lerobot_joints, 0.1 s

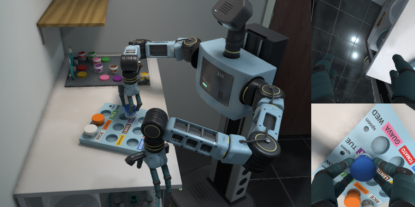R joints 73 51 -65 117 -94 106 149, 418 -188 913, 0 -1 -100, -6 100 -1, 37, tips 19 -26 130, 19 27 131, -19 29 130, -19 -28 130. L joints 88 44 -74 85 -93 104 -50, 532 237 948, 0 0 -100, 0 -100 0, 112, tips 19 66 131, 19 -66 131, -19 -66 131, -19 66 131. Torso joints 611. Base. Camera 835 772 1676, -40 -71 -58, -88 48 2
{"right_j1.pos": 73.1, "right_j2.pos": 51.4, "right_j3.pos": -64.6, "right_j4.pos": 117.3, "right_j5.pos": -94.3, "right_j6.pos": 105.8, "right_j7.pos": 149.5, "right_grip.pos": 33, "right_thumb_x.pos": 18.8, "right_thumb_y.pos": -26.1, "right_thumb_z.pos": 130.1, "right_index_x.pos": 18.6, "right_index_y.pos": 26.8, "right_index_z.pos": 130.5, "right_middle_x.pos": -18.6, "right_middle_y.pos": 28.6, "right_middle_z.pos": 130.3, "right_ring_x.pos": -18.6, "right_ring_y.pos": -28.1, "right_ring_z.pos": 130.3, "left_j1.pos": 87.8, "left_j2.pos": 44.1, "left_j3.pos": -74.3, "left_j4.pos": 85.1, "left_j5.pos": -93.0, "left_j6.pos": 104.0, "left_j7.pos": -49.6, "left_grip.pos": 100, "left_thumb_x.pos": 18.6, "left_thumb_y.pos": 66.1, "left_thumb_z.pos": 131.0, "left_index_x.pos": 18.6, "left_index_y.pos": -66.1, "left_index_z.pos": 131.0, "left_middle_x.pos": -18.6, "left_middle_y.pos": -66.1, "left_middle_z.pos": 131.0, "left_ring_x.pos": -18.6, "left_ring_y.pos": 66.2, "left_ring_z.pos": 131.0, "t1.pos": 610.9, "forward.pos": 0.0, "left.pos": 0.0, "turn_left.pos": 0.0}

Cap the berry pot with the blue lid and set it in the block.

{"right_j1.pos": 79.7, "right_j2.pos": 39.3, "right_j3.pos": -71.9, "right_j4.pos": 108.1, "right_j5.pos": -94.6, "right_j6.pos": 103.0, "right_j7.pos": 152.5, "right_grip.pos": 19, "right_thumb_x.pos": 18.1, "right_thumb_y.pos": -12.6, "right_thumb_z.pos": 126.5, "right_index_x.pos": 18.6, "right_index_y.pos": 5.5, "right_index_z.pos": 124.3, "right_middle_x.pos": -18.6, "right_middle_y.pos": 7.0, "right_middle_z.pos": 124.2, "right_ring_x.pos": -18.6, "right_ring_y.pos": -5.6, "right_ring_z.pos": 123.5, "left_j1.pos": 87.9, "left_j2.pos": 44.1, "left_j3.pos": -74.2, "left_j4.pos": 85.1, "left_j5.pos": -92.9, "left_j6.pos": 104.1, "left_j7.pos": -49.6, "left_grip.pos": 100, "left_thumb_x.pos": 18.6, "left_thumb_y.pos": 66.1, "left_thumb_z.pos": 131.0, "left_index_x.pos": 18.6, "left_index_y.pos": -66.1, "left_index_z.pos": 131.0, "left_middle_x.pos": -18.6, "left_middle_y.pos": -66.1, "left_middle_z.pos": 131.0, "left_ring_x.pos": -18.6, "left_ring_y.pos": 66.2, "left_ring_z.pos": 131.0, "t1.pos": 610.1, "forward.pos": 0.0, "left.pos": 0.2, "turn_left.pos": 0.0}
